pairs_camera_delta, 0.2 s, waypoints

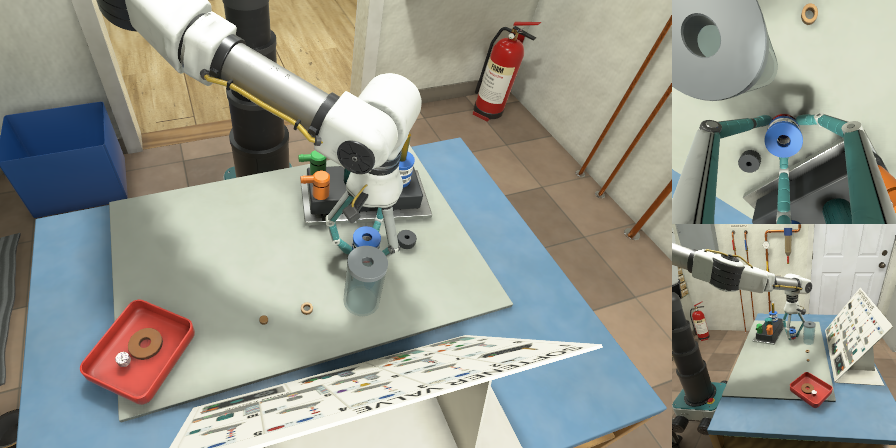R 51 43 840, -5 65 76, -53 -66 53, 44, tips 0 -28 199, 24 14 199, -25 14 199. Base. Camera 1484, 5 -65 -76

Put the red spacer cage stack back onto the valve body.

position x=+0 y=-3 z=-4 rotation rx=-0.1 ry=+0.1 rz=+0.1 grip=-18 thumb thumb_x=+0 thumb_y=+10 thumb_z=-3 index index_x=-15 index_y=-8 index_z=-4 middle middle_x=+15 middle_y=-9 middle_z=-4 | base forward=+0 left=+0 turn_left=+0.0
